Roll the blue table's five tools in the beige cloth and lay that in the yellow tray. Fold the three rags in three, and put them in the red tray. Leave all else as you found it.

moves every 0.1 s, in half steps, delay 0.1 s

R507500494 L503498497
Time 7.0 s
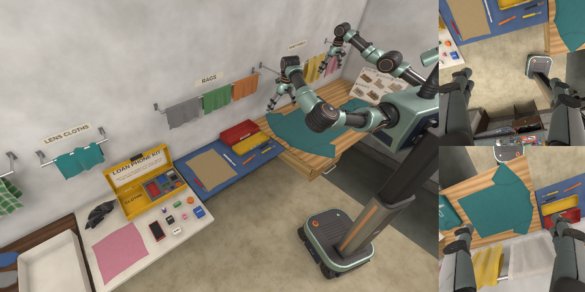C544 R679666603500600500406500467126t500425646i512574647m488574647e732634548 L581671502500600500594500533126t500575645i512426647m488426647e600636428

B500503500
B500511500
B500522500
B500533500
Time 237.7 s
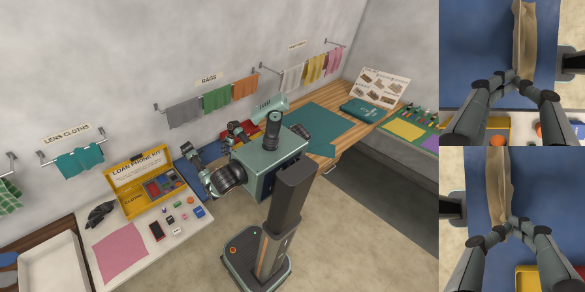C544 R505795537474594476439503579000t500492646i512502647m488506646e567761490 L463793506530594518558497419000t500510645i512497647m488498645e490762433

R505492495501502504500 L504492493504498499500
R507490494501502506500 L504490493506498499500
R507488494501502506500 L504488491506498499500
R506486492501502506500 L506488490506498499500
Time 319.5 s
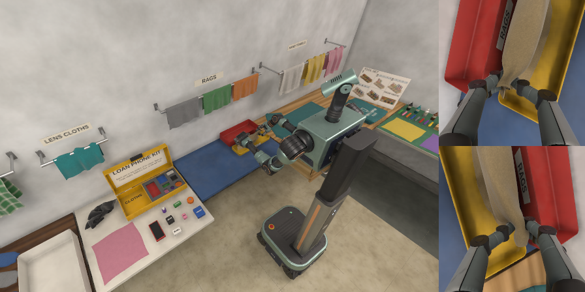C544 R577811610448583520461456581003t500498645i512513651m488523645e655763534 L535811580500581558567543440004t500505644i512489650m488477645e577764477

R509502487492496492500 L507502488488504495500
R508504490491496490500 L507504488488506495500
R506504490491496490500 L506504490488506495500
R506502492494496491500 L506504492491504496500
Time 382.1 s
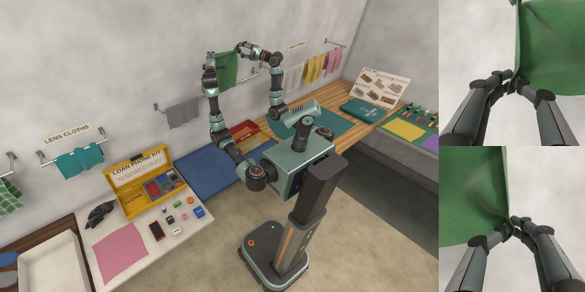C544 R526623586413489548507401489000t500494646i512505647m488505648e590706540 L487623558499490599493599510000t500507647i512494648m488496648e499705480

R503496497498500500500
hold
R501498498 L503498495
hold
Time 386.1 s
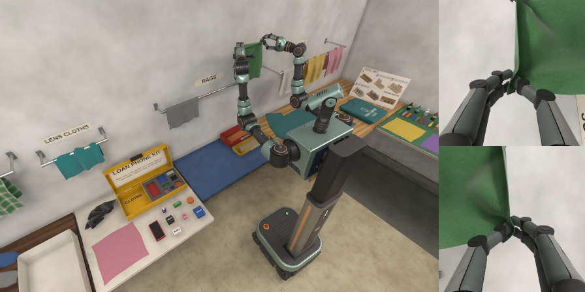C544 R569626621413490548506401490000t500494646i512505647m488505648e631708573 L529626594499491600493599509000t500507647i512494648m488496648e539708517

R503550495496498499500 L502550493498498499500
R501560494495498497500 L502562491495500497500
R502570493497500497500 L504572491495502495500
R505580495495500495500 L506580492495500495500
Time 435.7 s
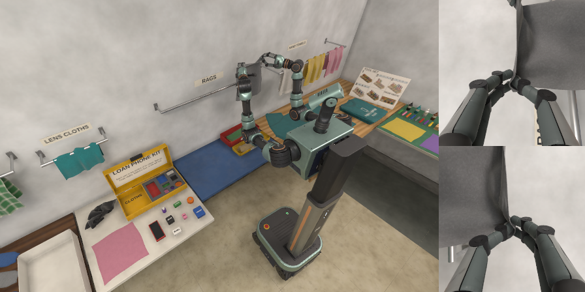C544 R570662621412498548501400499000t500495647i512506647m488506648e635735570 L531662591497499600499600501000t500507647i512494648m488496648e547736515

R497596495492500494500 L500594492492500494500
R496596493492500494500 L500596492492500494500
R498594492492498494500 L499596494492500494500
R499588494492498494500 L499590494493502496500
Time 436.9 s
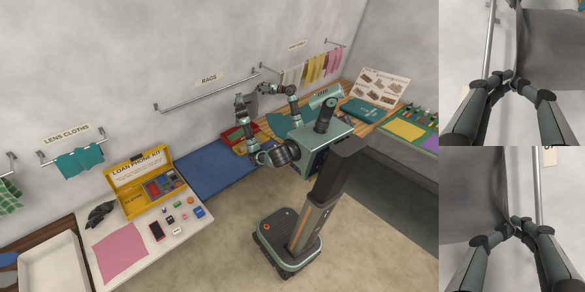C544 R567715622414521546486403518000t500495647i512506647m488506648e642764552 L529715592499519598513597482000t500507647i512494648m488496648e558767496

R489566513490500492500 L489566513490500492500
R489558515490500492500 L489558513490500492500
R489552515492500494500 L489554515490500492500
R487546515493500496500 L487546515492500494500
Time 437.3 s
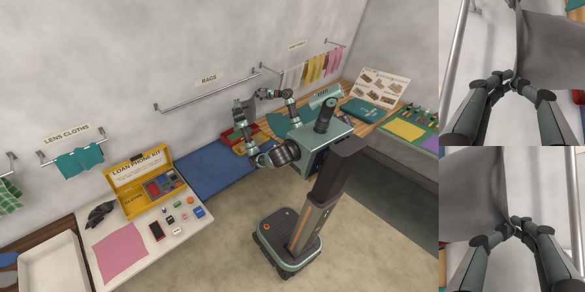C544 R565726625415527544482405524000t500495647i512506647m488506648e643766551 L527726595500525597518595475000t500507647i512494648m488496648e557769493

R486542518495500495500 L486540518495500495500
R483536523495500495500 L482536521495500497500
R481532525495500495500 L481532523495498497500
R481530525495500497500 L481530525
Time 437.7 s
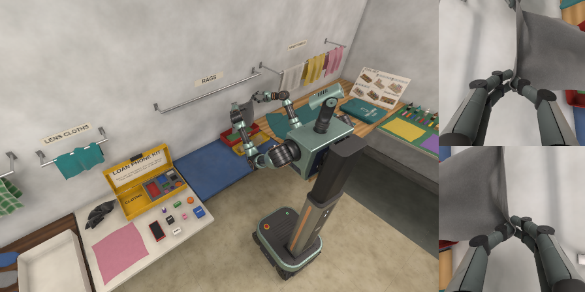C544 R560736631416533543478407529000t500495647i512506647m488506648e643765551 L523735601501529596521593471000t500507647i512494648m488497648e555769492

R483526523 L483524525498500499500
R485518522498502499500 L485520522498500499500
R486512518 L486512518498500499500
R487508515498500499500 L485508516498500499500
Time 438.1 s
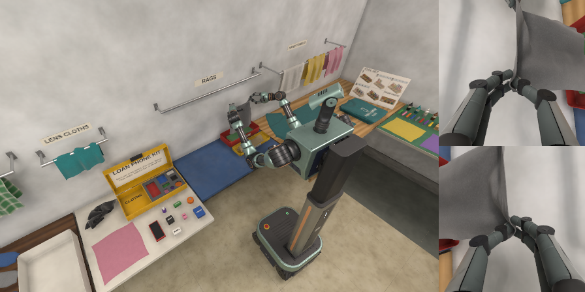C544 R557740635416534543478407530000t500495647i512506647m488506648e641763553 L520740605501531595522593470000t500507647i512494648m488497648e553767494

R487506515 L485506516
R488506519500500498500 L488508517500500498500
R488506519 L488506517500500498500
R488504517 L486506518
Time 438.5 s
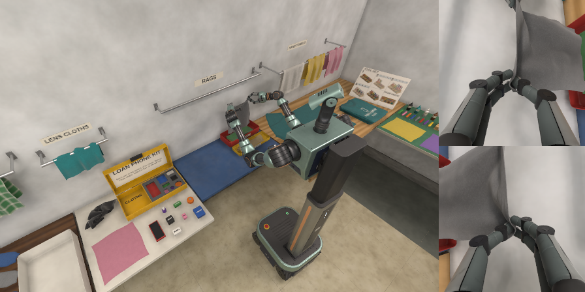C544 R554741639416535542477408531000t500495647i512506647m488506648e640760556 L517742609502531595523592469000t500507647i512494648m488497648e550765495

R487506515498500499500 L487504515498500500500
R487504515 L487504515
R489504513 L489504515
R491502513 L491502514500500498500
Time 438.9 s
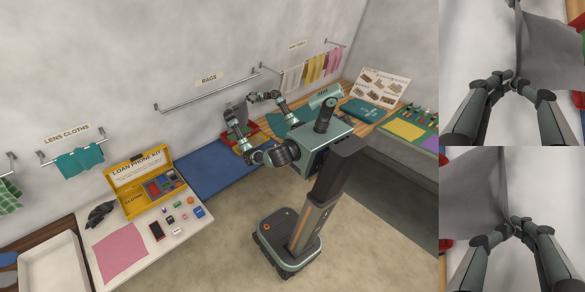C544 R551743643417536542476408532000t500495647i512506647m488506648e639757558 L513743614502532595523592468000t500507647i512494648m488497648e548762497

R491502513 L491500513
R492502510 L492502510
R494500510 L494502508
R496500507 L495500505
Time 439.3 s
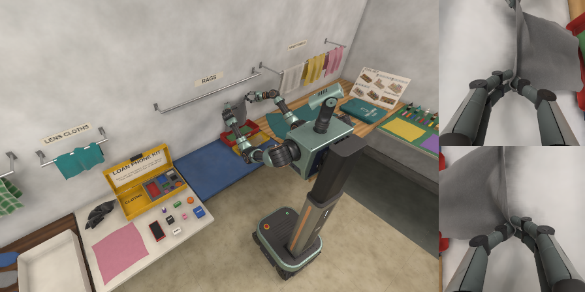C544 R549744646417536542476408532000t500495647i512506647m488506648e638754559 L511744616502533594524592468000t500507647i512494648m488497648e546760499

R497500503 L497500503
R498498500 L499498502
R500496500498500500500
hold
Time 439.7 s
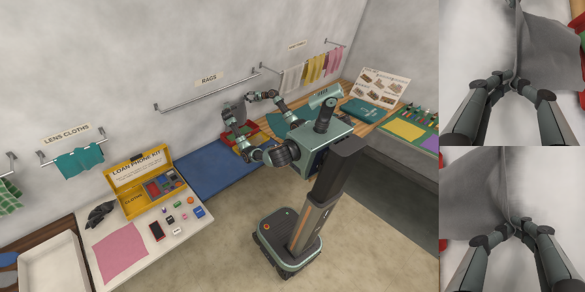C544 R549744647417537541476409533000t500495647i512506647m488506648e637753560 L511744617502533595524592468000t500507647i512494648m488497648e546759499

hold
hold
hold
hold
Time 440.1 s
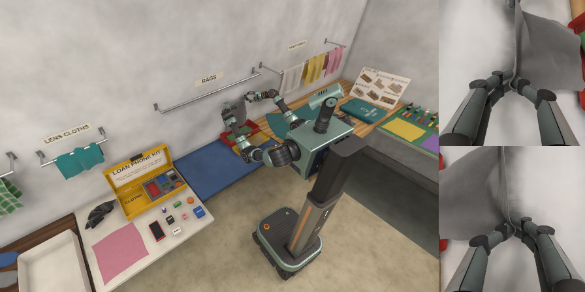C544 R549744647417537541476409533000t500495647i512506647m488506648e637753560 L511744617502533595524592468000t500507647i512494648m488497648e546759499

R503498497
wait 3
R501500498 L501500498498500500500
R501504498501500498500 L501504498
R501510498 L503510497498500499500
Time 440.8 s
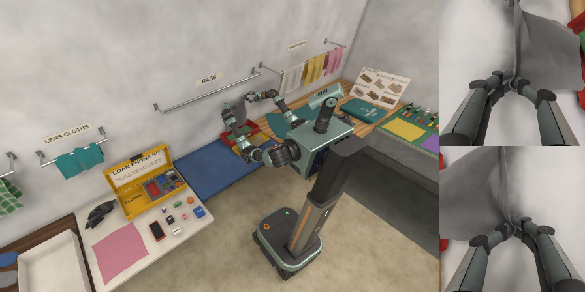C544 R549745647417537542475409532000t500495647i512506647m488506648e638753560 L511745617502534594524591467000t500507647i512494648m488497648e546759499

R501514498500502498500 L503516497
R501518498 L503518497
R501516498498500500500 L503518497498500499500
R501514496 L503514497
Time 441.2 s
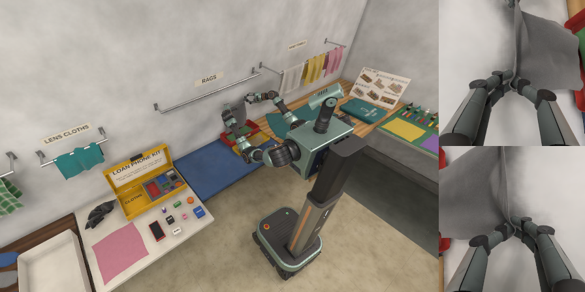C544 R549749647417538542475409533000t500495647i512506647m488506648e638754559 L511749617502535594525591466000t500507647i512494648m488497648e546760498

R501510498 L503510495
R503506495500500498500 L502506493
R504502493 L504500493
R506500490 L508498490
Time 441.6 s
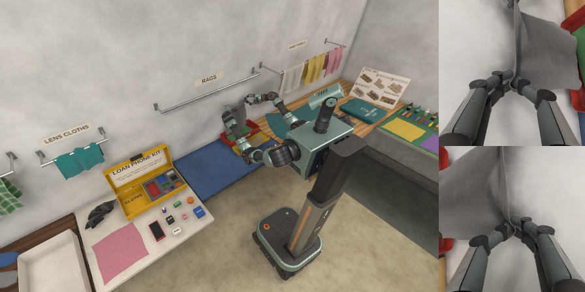C544 R549751646418539541474409534000t500495647i512506647m488506648e638755559 L512751616502535594525590465000t500507647i512494648m488497648e547761498

R509500487 L509500487
R511498485 L509500487
R511500485 L511500485
R511500485 L511500485
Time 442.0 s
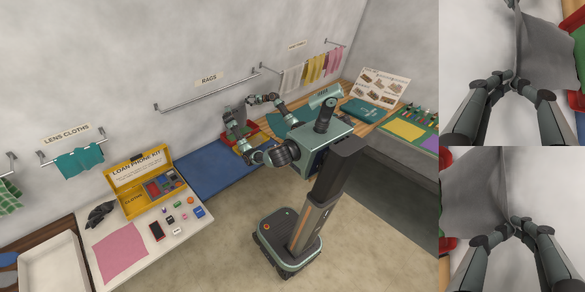C544 R551751644418539542474409534000t500495647i512506647m488506648e639758557 L514751614502535594525590465000t500507647i512494648m488497648e548764496

R511500485 L511500485
R512500483 L512500483
R512500483 L514500482
R514502480498500500500 L514502482500500498500
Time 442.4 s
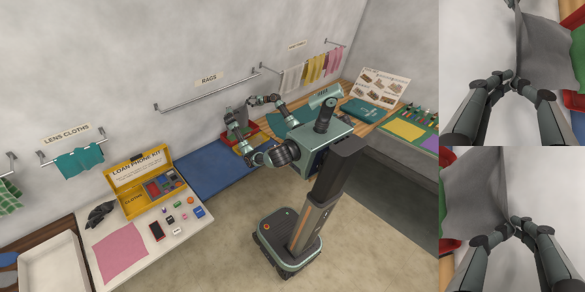C544 R553752641418539542474409534000t500495647i512506647m488506648e640761555 L516752611502535594525590465000t500507647i512494648m488497648e551766494

R514502480 L512502483498500499500
R512502483 L512502483
R513504485500500498500 L512504483
R511506485498500499500 L510506483498500499500
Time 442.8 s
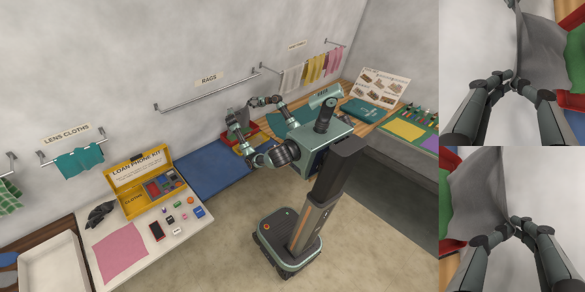C544 R556753637418540541474410535000t500495647i512506647m488506648e642764552 L518753607503536593526590464000t500507647i512494648m488497648e553769492

R511508485498500499500 L511508485
R511512485497500497500 L511512485497500497500
R511510485497500497500 L511512485497500497500
R507510488 L509510487
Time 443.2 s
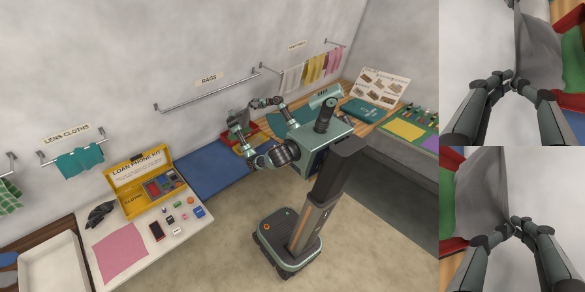C544 R558756635419542540472411537000t500495647i512506647m488506648e643766550 L520756604503538592528588462000t500507647i512494648m488497648e554771490

R506508490498500499500 L508508492498500499500
hold
hold
hold
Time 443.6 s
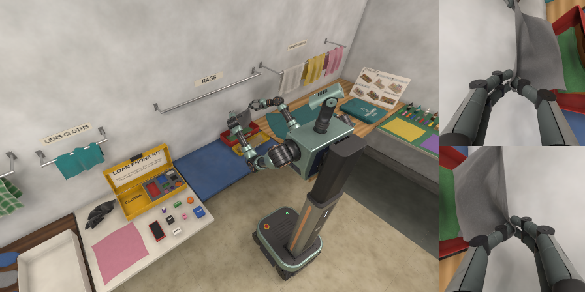C544 R558757634419543540472412538000t500495647i512506647m488506648e643767550 L521757604503539592528588461000t500507647i512494648m488497648e555771490

hold
hold
L500496498
hold
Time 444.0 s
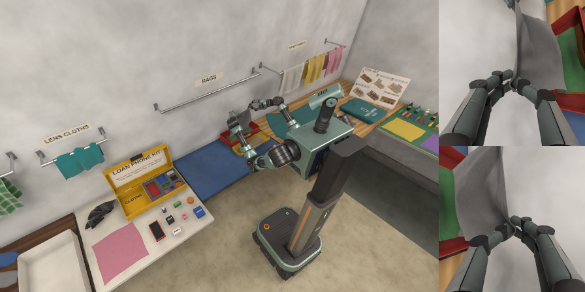C544 R558757634419543540472412538000t500495647i512506647m488506648e643767550 L521757604503539592528588461000t500507647i512494648m488497648e555771490

hold
hold
hold
hold
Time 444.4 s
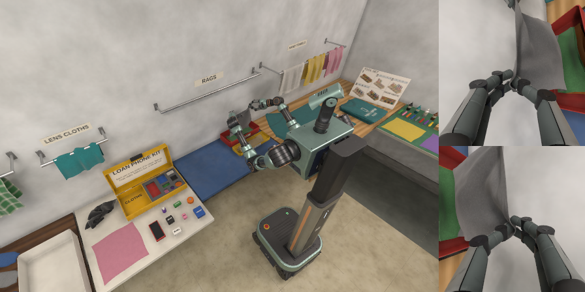C544 R558757634419543540472412538000t500495647i512506647m488506648e643767550 L521757604503539592528588461000t500507647i512494648m488497648e555771490

hold
hold
hold
R500494500500498502500 L500494500
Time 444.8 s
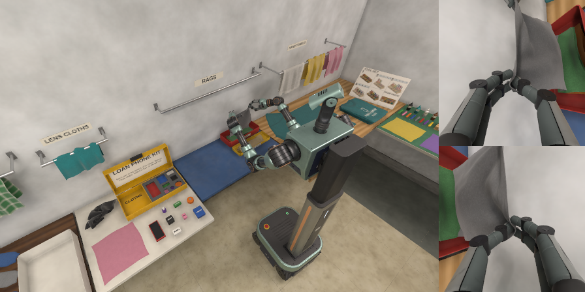C544 R558756634419543540472412538000t500495647i512506647m488506648e643767550 L521757604503539592528588461000t500507647i512494648m488497648e555771490

R499490502 L499490504502500501500
R496486507500500502500 L494486508
R491482513503500503500 L492482510504500501500
R487478515 L489478513505500503500
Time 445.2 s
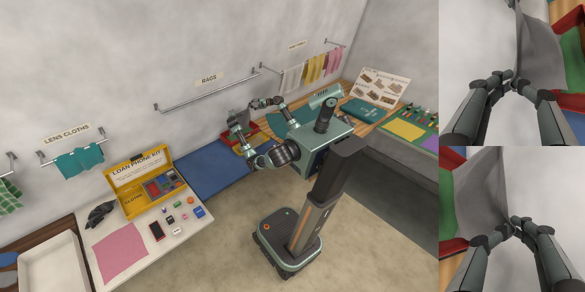C544 R557754636418541540473411536000t500495647i512506647m488506648e643765552 L519754606503537593527589463000t500507647i512494648m488497648e554770491

R487476515505500503500 L487476515505500503500
R489476515 L488476517503500503500
R489480515503500503500 L487482515503500503500
R489484515 L489484515
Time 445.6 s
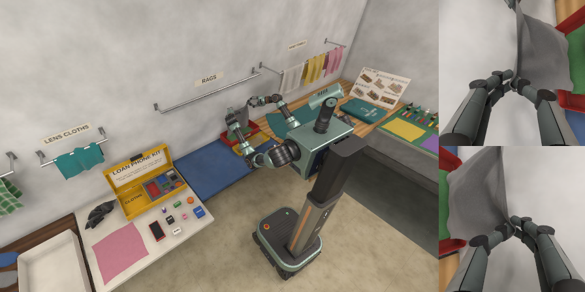C544 R554750639417539540475410535000t500495647i512506647m488506648e641761555 L517750610502535594525590465000t500507647i512494648m488497648e551767494

R491490514502500501500 L489490513502500501500
R491492513 L491492513
R491494513 L491494513
R489492513 L491494513502500501500
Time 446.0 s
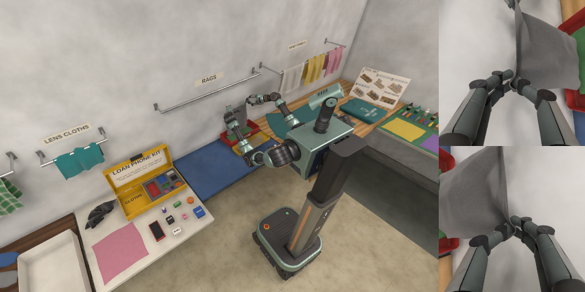C544 R552749643417538541475409534000t500495647i512506647m488506648e640758557 L514748613502534594525591466000t500507647i512494648m488497648e549764496

R489494513502500501500 L489494513
R491494513 L489496513
R492496510 L491494513
R492494510 L494494510
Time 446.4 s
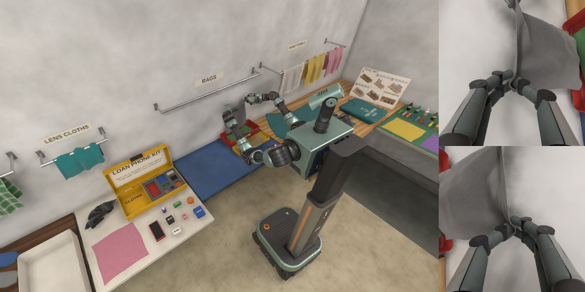C544 R550748646417537541476409533000t500495647i512506647m488506648e638755559 L512748616502534594524591467000t500507647i512494648m488497648e547761498

R494496510 L494494508
R495496505 L495496505
R499496502 L499498502
hold
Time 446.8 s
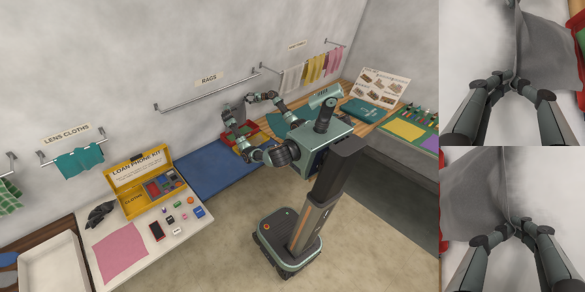C544 R548748648417537541476409533000t500495647i512506647m488506648e638753560 L511748618502534594524591467000t500507647i512494648m488497648e546760499

hold
hold
hold
hold
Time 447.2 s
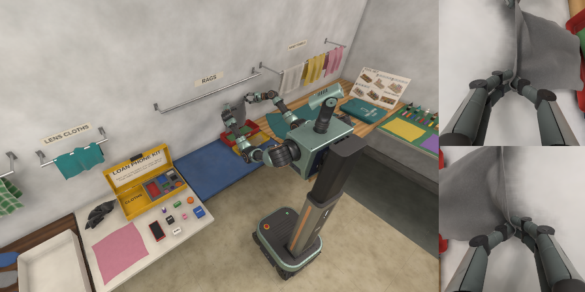C544 R548748648417537541476409533000t500495647i512506647m488506648e638753560 L511748618502534594524591467000t500507647i512494648m488497648e546760499

hold
hold
hold
hold
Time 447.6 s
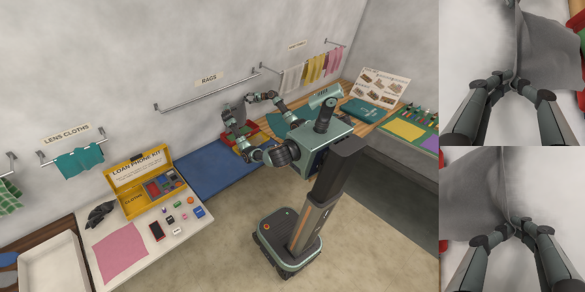C544 R548748648417537541476409533000t500495647i512506647m488506648e638753560 L511748618502534594524591467000t500507647i512494648m488497648e546760499

hold
hold
hold
hold
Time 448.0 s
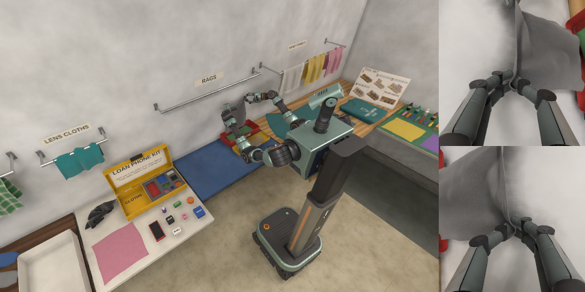C544 R548748648417537541476409533000t500495647i512506647m488506648e638753560 L511748618502534594524591467000t500507647i512494648m488497648e546760499

hold
R501500498 L501500498
R501504498500502500500 L501502498
R501508498 L501506498
R501510496 L501508498
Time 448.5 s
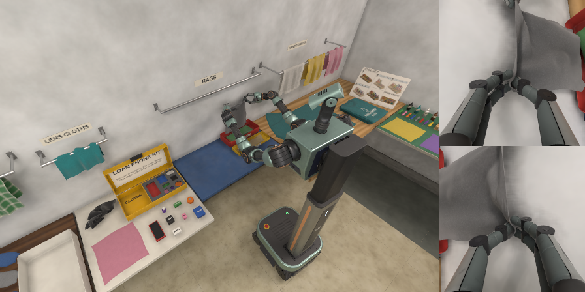C544 R548749648417537542476409533000t500495647i512506647m488506648e638753560 L511749618502533594524591467000t500507647i512494648m488497648e546760499

R503512495500500498500 L501510496
R503512495 L503510495
R503510495 L503508495498500499500
R503510495 L503506495
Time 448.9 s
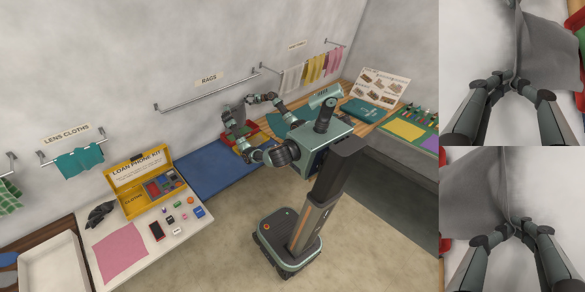C544 R548752648417538542475409533000t500495647i512506647m488506648e638755559 L511751617502534594525591466000t500507647i512494648m488497648e547761498

R504506493 L504504493500500500500
R506502492 L506504492
R508500490 L508500490
R509500487 L509500487
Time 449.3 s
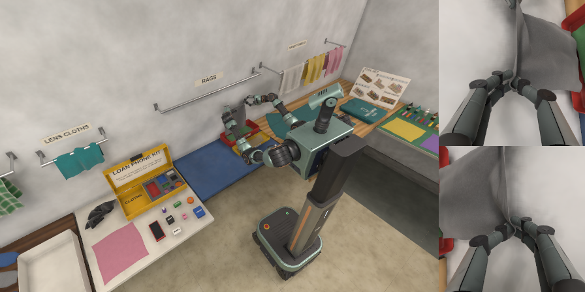C544 R549753647417538542475409533000t500495647i512506647m488506648e639756558 L512752617502534594525591466000t500507647i512494648m488497648e547762497

R509502486 L509500487
R511500485 L509500487
R511498487 L511500485
R511500485 L511500485
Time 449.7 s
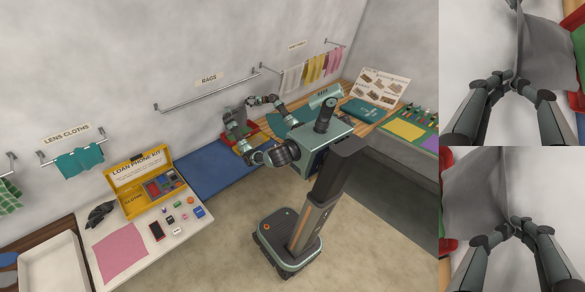C544 R551754644417538542475409533000t500495647i512506647m488506648e640759556 L514753614502534594525591466000t500507647i512494648m488497648e549765495

R511500485498500499500 L513498485
R512498483 L512500483
R512500483 L512500483498500499500
R512500483 L512498483
